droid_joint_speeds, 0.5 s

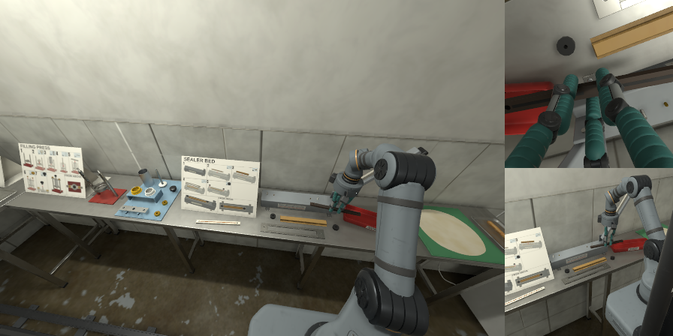R joints 43 -37 36 91 -16 61 -44, 583 -150 114, 2 0 -100, -37 93 -1, 25. Torso joints 731. Camera 25 180 776, 77 10 -63, 13 -99 0

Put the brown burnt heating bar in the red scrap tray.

[0.22, 0.33, 0.13, -0.26, -0.03, 0.11, -0.40, 0.85, 0.000]
